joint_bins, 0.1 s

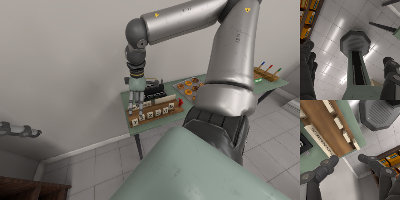R joints -23 128 35 131 -68 33 28, 391 -290 199, -4 7 -100, -61 79 8, 37, tips 0 -31 145, 23 102 129, 0 23 146, -23 102 129. L joints 155 29 -114 117 -74 54 -96, 392 123 350, 0 0 -100, 0 -100 0, 126, tips 0 76 145, 23 -74 147, 0 -74 147, -23 -74 147. Torso joints 691. Base. Head -48 46. Camera 107 -61 579, 46 -51 -72, -74 -67 0

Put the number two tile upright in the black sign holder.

126 124 124 130 129 122 117 46 128 135 126 128 126 130 128 118 125 128 126 130 127 128 128 129 128 127 129 255 128 128 128 128 128 128 128 128 128 128 128 128 129 128 128 128 128 128
